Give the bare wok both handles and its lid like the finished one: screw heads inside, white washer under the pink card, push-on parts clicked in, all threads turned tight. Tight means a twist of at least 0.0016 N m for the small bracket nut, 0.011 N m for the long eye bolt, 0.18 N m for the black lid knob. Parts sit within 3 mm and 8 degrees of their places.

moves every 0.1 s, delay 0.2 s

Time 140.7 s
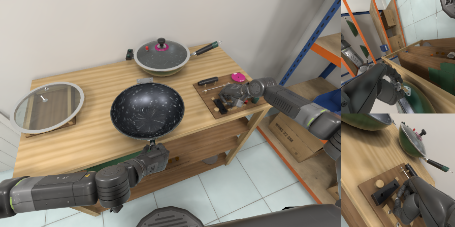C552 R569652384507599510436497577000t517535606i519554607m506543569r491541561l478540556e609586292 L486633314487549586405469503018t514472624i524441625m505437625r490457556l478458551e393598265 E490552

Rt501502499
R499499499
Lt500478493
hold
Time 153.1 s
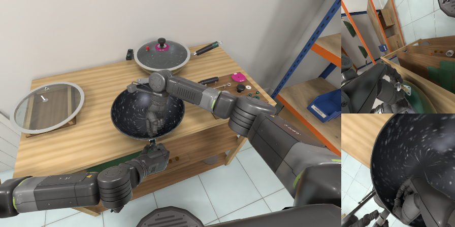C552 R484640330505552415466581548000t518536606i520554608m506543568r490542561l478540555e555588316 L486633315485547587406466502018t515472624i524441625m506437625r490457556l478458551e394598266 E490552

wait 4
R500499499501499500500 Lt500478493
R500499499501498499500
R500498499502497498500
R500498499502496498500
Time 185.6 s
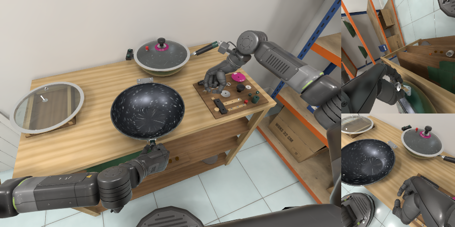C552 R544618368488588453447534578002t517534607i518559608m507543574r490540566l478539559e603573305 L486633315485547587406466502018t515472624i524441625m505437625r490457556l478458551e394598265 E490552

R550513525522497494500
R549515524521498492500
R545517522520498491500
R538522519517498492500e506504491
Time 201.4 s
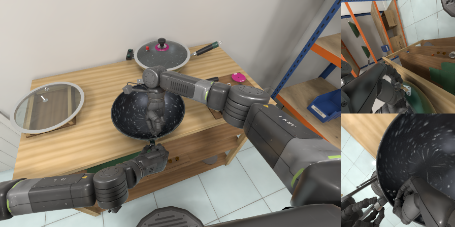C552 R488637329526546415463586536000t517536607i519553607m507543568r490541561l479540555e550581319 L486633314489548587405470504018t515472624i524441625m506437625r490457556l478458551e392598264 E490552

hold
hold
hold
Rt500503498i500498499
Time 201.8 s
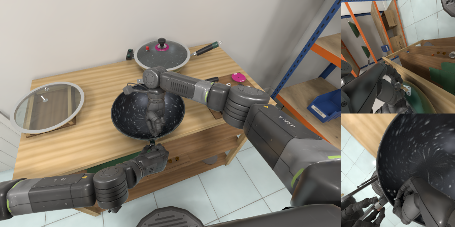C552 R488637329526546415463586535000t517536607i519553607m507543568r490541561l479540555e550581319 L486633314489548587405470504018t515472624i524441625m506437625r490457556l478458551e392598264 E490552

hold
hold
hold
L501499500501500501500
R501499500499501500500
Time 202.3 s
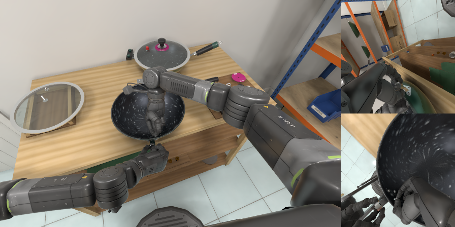C552 R488637329526546415463586535000t517536607i519553607m507543568r490541561l479540555e549581319 L486633314489548587405470504018t515472624i524441625m506437625r490457556l478458551e392598264 E490552

R501498500497501500500 L501500500500499502500
R500498500496501500500
R500498499495502500500
R501498498494502499500
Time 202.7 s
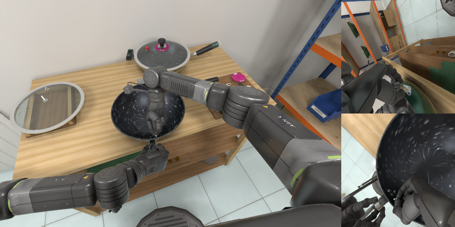C552 R488637329526544414464587533000t517536607i519553607m507543568r490541561l479540555e549581319 L486633314487547587405469503018t515472624i524441625m506437625r490457556l478458551e393598264 E490552

R501498498494502499500
R500498499494502499500t501503498i500499500
R501499499495502500500
R500499498497501500500
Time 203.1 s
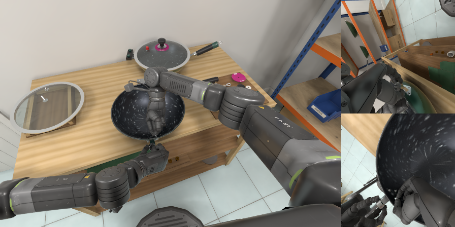C552 R488636329523536409465590526000t517536607i519553607m507543568r490541561l479540555e545582318 L486633315487547587405468503018t515472624i524441625m506437625r490457556l478458551e393598264 E490552

hold
hold
hold
hold
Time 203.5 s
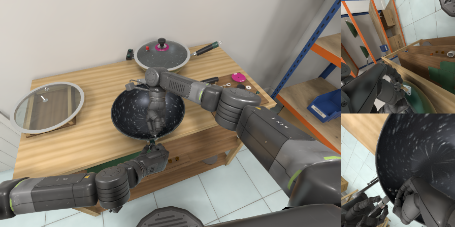C552 R488636328522532408466591523000t518536606i519553608m507543568r490541561l479540555e544582318 L486633315487547587405468503018t515472624i524441625m506437625r490457556l478458551e393598264 E490552

hold
hold
hold
R501499500
hold
hold
R501500499
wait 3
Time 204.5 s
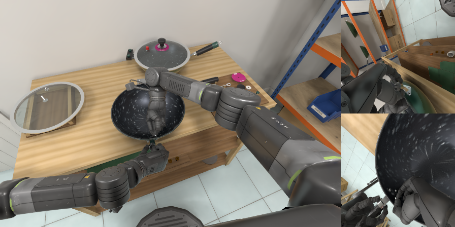C552 R488636329522532408466591523000t518536606i519553608m507543568r490541561l479540555e544582318 L486633315487547587405468503018t515472624i524441625m506437625r490457556l478458551e393598264 E490552

hold
hold
hold
hold
L501499499
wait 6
L501499499
hold
hold
hold
hold
hold
R501500498
R501500497
R501500498
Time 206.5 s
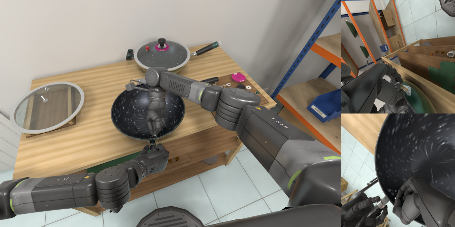C552 R488636328522532408466591523000t518536606i519553608m507543568r490541561l479540555e544582318 L486633314487547587405468503018t515472624i524441625m506437625r490457556l478458551e393598264 E490552

hold
hold
hold
hold
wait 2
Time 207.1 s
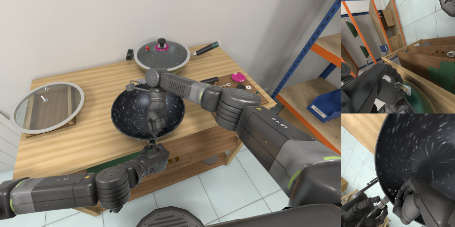C552 R488637328522532408466591523000t518536606i519553608m507543568r490541561l479540555e545582318 L486633314487547587405468503018t515472624i524441625m506437625r490457556l478458551e394598264 E490552

R501499498
R501500498 Lt502478493
R501500498
R501500498
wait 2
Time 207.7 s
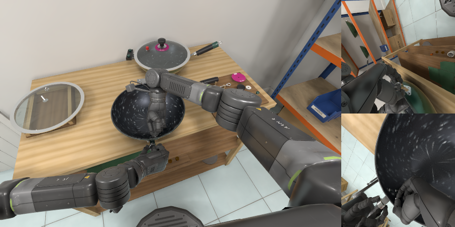C552 R488637328522532408466591523000t518536606i519553608m507543568r490541561l479540555e545583318 L486633314487547587405468503018t516472624i524441625m506437625r490457556l478458551e393598264 E490552

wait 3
Lt499478492
hold
hold
R501499498
hold
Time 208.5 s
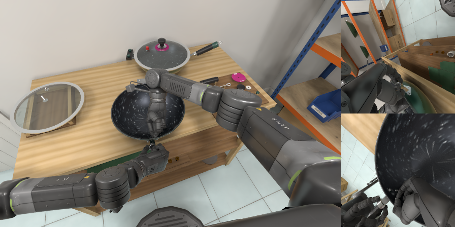C552 R488637328522532408466591523000t518536606i519553608m507543568r490541561l479540555e545583317 L486633314487547587405468503018t516472624i524441625m506437625r490457556l478458551e393598264 E490552

R501500498501500500500
hold
R501500498501500501500
hold
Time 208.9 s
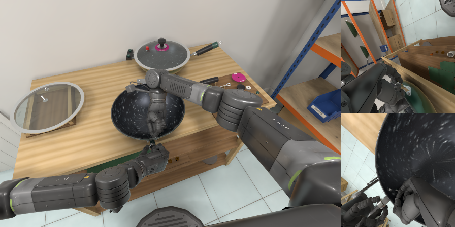C552 R488637327522532408466591524000t518536606i519553608m507543568r490541561l479540555e546583317 L486633314487547587405468503018t516472624i524441625m506437625r490457556l478458551e393598264 E490552

hold
hold
hold
hold
hold
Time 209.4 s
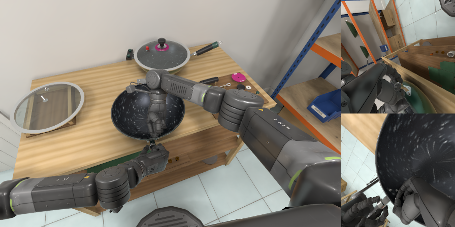C552 R488637327522533408465591524000t518536606i519553608m507543568r490541561l479540555e546583317 L486633314487547587405468503018t516472624i524441625m506437625r490457556l478458551e393598264 E490552

Rt500501499
Rt499500500i500499500
Rt500499500i500501500
Rt500498500i500502500
Ri500503500
Rt500499500i499504500m500500502r500500502l500500502
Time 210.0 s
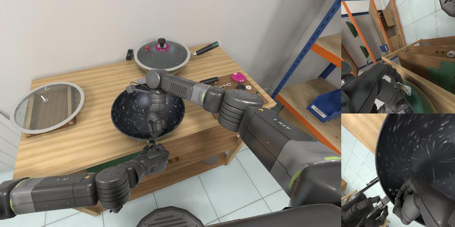C552 R488637327522533408465591524000t518535606i519554608m507543568r490541561l479540555e547583317 L486633314487547587405468503018t516472624i524441625m506437625r490457556l478458551e393598264 E490552

Rt500501501m500500504
Rm500500502r500499503
Ri500501500m499500502r500500502l500500502
Rt500501500m499500502r500500502
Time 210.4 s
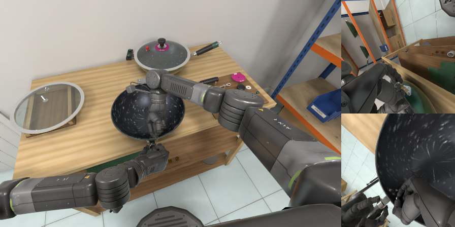C552 R488637327522533408465591524001t518535607i518558608m507543571r490540563l478540557e547583317 L486633314487547587405468503018t516472624i524441625m506437625r490457556l478458551e393598264 E490552

Rr500500502
Rm500500502l500499501
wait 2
R499496505l501500501
R499491512 Lt499478493i498505499
R503479517
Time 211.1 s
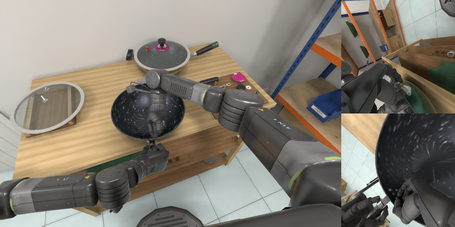C552 R488637327522533408465591524000t518536607i518558608m506543574r490540566l478539559e547583317 L486633314487547587405468503018t516472624i524441625m506437625r490457556l478458551e393598264 E490552

R510469520
R520458522502499502500
R527456519505496504500e528471513
R529466515509491508500e535473511
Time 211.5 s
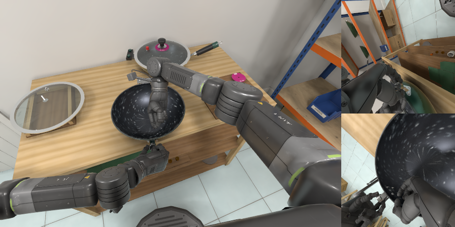C552 R491628335522534408465590525000t518536607i518558608m506543574r490540566l479539560e544578319 L486633314487547587405468503018t515472624i523441625m506437625r490457556l478458551e394598264 E490552

R528479512513487512500
R525490508514485514500
R524492508515485515500
R524494507515485515500
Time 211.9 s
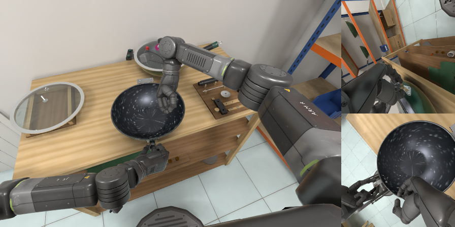C552 R502616342529550418450580531000t518536607i518558608m506543574r490540566l479539560e558569323 L486633314487547587405468503018t515472624i523441625m506437625r490457556l478458551e393598264 E490552

R524494507515485514500
R524495507515485514500
R524495507515486515500
R525495506515485515500
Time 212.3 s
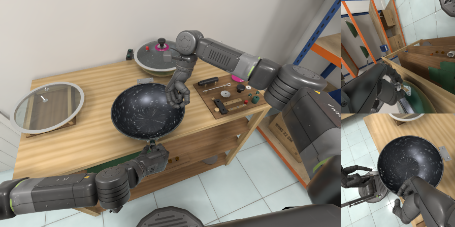C552 R512615346532572439427560533000t518536607i518558608m506543574r490540566l479539560e574568321 L486633314487547587405468503018t515472624i523441625m506437625r490457556l478458551e393598264 E490552

R525494506515485515500
R525495506515485514500
R525495507515485515500
R525496507515485515500
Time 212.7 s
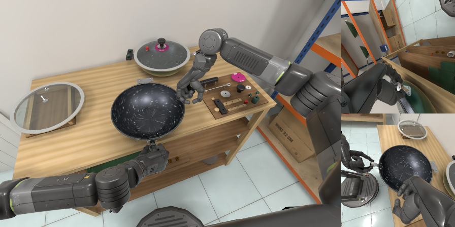C552 R522614350525590463410536526000t518536607i518558608m506543574r490540566l479539560e589569315 L486633314487547587405468503018t515472624i523441625m506437625r490457556l478458551e393598264 E490552

R525496507516486515500
R524497505517486513500
R522498502518487512500
R516501497521490509500
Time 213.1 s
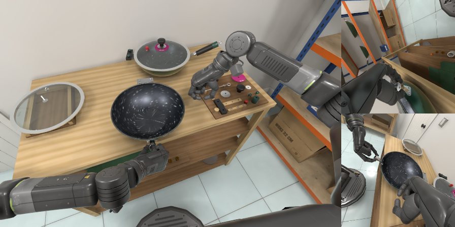C552 R532613355510599489401511512000t518536607i518558608m506543574r490540566l479539560e603571306 L486633315487547587405468503018t515472624i523441625m506437625r490457556l478458551e393598264 E490552

R510503492524494505500
R505505489525498503500
R503506488525499502500
R502507487525499502500 L499499499
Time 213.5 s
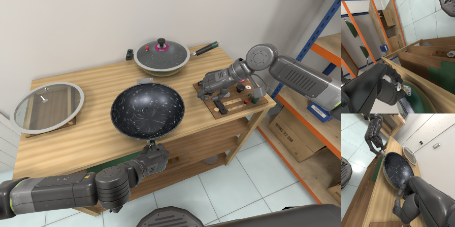C552 R538614354498597526400498500000t518536607i518558608m506543574r490540566l479539560e617571291 L485633314487547587405468503018t515472624i523441625m506437625r490457556l478458551e393598264 E490552

R502507487526499502500
R502507487526500502500
R502507488526500502500
R502506489523499502500
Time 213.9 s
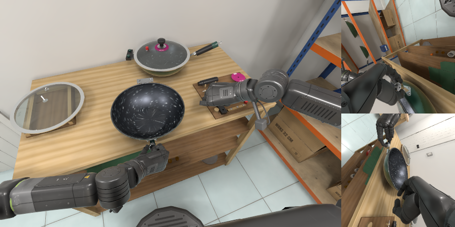C552 R539616351496583555400496498000t518536607i518558608m506543574r490540566l479539560e624569281 L485633315487547587405468503018t515472624i523441625m506437625r490457556l478458551e393598265 E490552

R501506491521499502500
R501506492520499502500
R500506492520499502500
R500505492519499501500 Lt498478493i500506498
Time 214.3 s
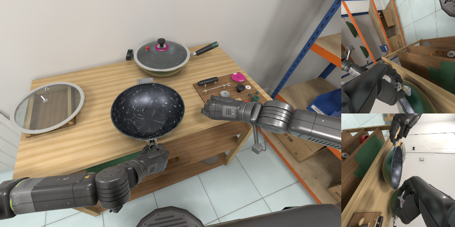C552 R540618348493561579400494496000t518536607i518558608m506543574r490540566l479539560e629569271 L485633315487547587405468503018t515472624i523441625m506437625r490457556l478458551e393598265 E490552

R501507492520499501500
R503508492523500501500
R504510490525500501500
R504511489526500501500
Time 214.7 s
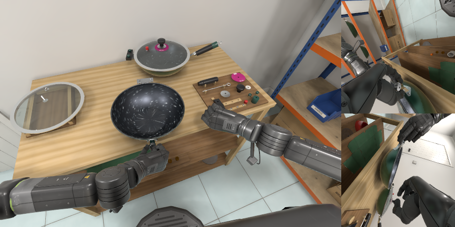C552 R540620345490536593401493492000t518536607i518558608m506543574r490540566l479539560e628582258 L485633315487547587405468503018t514473624i524442625m506437625r490457556l478458551e393598265 E490552

R502511488527500501500
R500511486527500502500 Lt501478493i499504499
R498511484526500502500
R497511482526500502500
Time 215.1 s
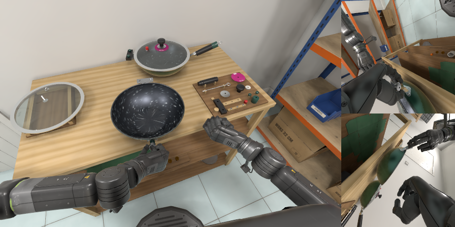C552 R542623341489499599401494489000t518536607i518558608m506543574r490540566l479539560e611606232 L485633315487547587405468503018t513473624i524442625m506437625r490457556l478458551e393598265 E490552

R496510482526499502500
R496510483526499503500
R497509484526499503500
R497509484526500502500
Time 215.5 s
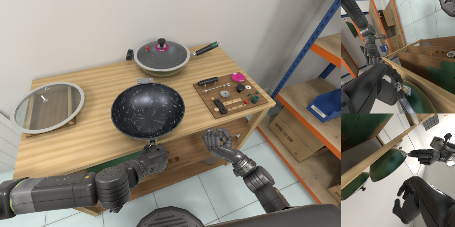C552 R541626332489462592401496487000t518536607i518558608m506543574r490540566l479539560e588619219 L486633315487547587405468503018t514473624i524442625m506437625r490457556l478458551e393598265 E490552

R497509484526499502500e484511519
R496509484526499502500e491509525
R486514485523499502500e495508529
R469521486518499501500e494507531
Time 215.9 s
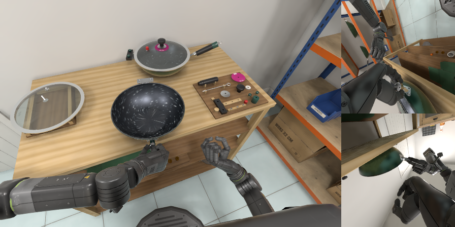C552 R540630324490431572401498485000t518536607i518558608m506543574r490540566l479539560e576625223 L486633315487547587405468503018t514473624i524442625m506437625r490457556l478458551e393598265 E490552

R456526489511500501500e492507532 Lt502477493i498505498
R450528492505500500500e486506529
R447527494e474507523
R444524494
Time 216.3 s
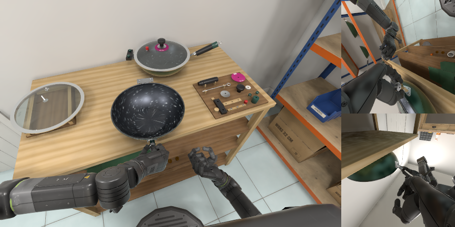C552 R526638318492416554401499484000t518536607i518558608m506543574r490540566l479539560e573628236 L485633315487547587405468503018t514473624i523442625m506437625r490457556l478458551e393598265 E490552

R443515496
R441504497
R443494499
R450487502e481500506
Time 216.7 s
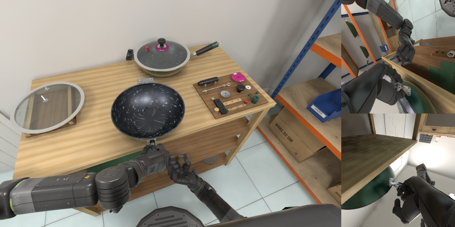C552 R503647316491416554401500484000t518536607i518558608m506543574r490540566l479539560e560630244 L486633315487547587405468503018t515472624i523441625m506437625r490457556l478458551e393598265 E490552

R464484505e495500508
R483485507e505500505
R496488507e506500502
Re504500500
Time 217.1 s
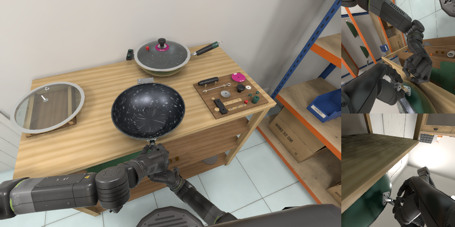C552 R485642317491416554401500484000t518536607i518558608m506543574r490540566l479539560e551630247 L486633315487547587405468503018t515472624i523441625m506437625r490457556l478458551e394598265 E490552

R501498501
hold
hold
hold
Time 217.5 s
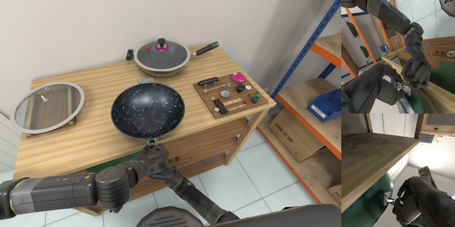C552 R484640318491416554401500484000t518536607i518558608m506543574r490540566l479539560e552630247 L486633315487547587405468503018t515472624i523441625m506437625r490457556l478458551e393598265 E490552

hold
hold
hold
hold
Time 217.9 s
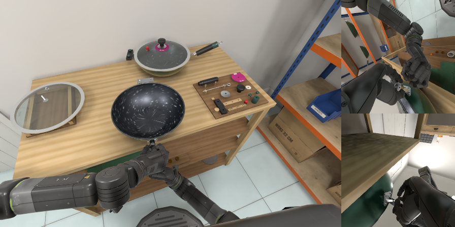C552 R484640318491416554401500484000t518536607i518558608m506543574r490540566l479539560e552630247 L486633315487547587405468503018t515472624i523441625m506437625r490457556l478458551e393598265 E490552

hold
hold
R500500501
R500500502
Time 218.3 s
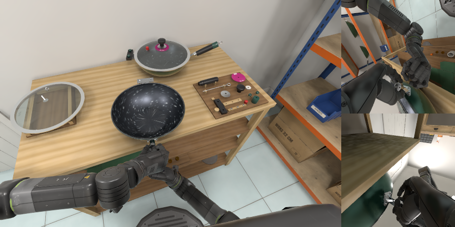C552 R484640318491416554401500484000t518536607i518558608m506543574r490540566l479539560e552630247 L486633315487547587405468503018t515472624i523441625m506437625r490457556l478458551e393598265 E490552

hold
hold
hold
hold
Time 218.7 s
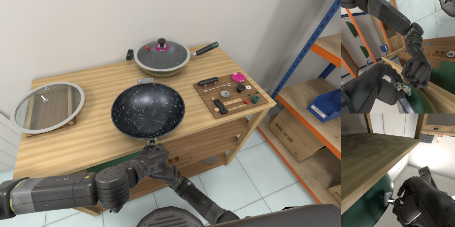C552 R484640319491416554401500484000t518536607i518558608m506543574r490540566l479539560e552630248 L486633315487547587405468503018t515472624i523441625m506437625r490457556l478458551e393598265 E490552

hold
hold
Rt500499500i500501500
Rt500493500i499507500
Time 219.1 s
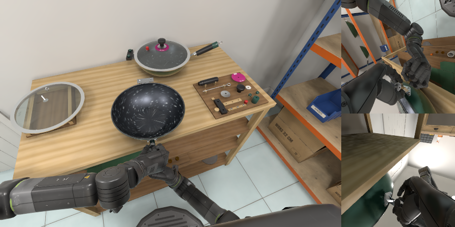C552 R484640319491416554401500484000t518536607i518558608m506543574r490540566l479539560e552630248 L486633315487547587405468503018t515472624i523441625m506437625r490457556l478458551e393598265 E490552

Rt500491500i499509500
hold
hold
hold
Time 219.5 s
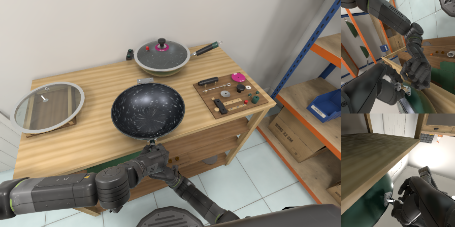C552 R484640319491416554401500484011t518529607i518566608m506543574r490540566l479539560e552630248 L486633315487547587405468503018t515472624i523441625m506437625r490457556l478458551e393598265 E490552

hold
R501499501
R500497501
R500495503
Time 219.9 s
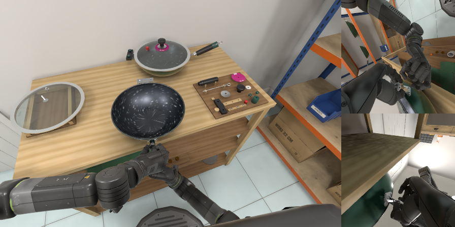C552 R484640319491416554401500484014t518527607i517568608m506543574r490540566l479539560e552630248 L486633315487547587405468503018t515472624i523441625m506437625r490457556l478458551e393598265 E490552

R500494503
R500493504
R500493504
R500494505
